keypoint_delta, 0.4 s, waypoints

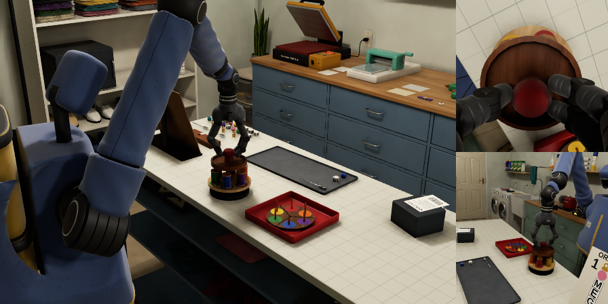R -10 740 1795, 0 100 -1, 99 0 17, 36, tips 0 -32 177, 15 26 178, -15 28 178. Camera 899, -1 38 92, 100 2 0

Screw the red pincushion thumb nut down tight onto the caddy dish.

R500500500519501503480501496t500532487i500478492m500477492
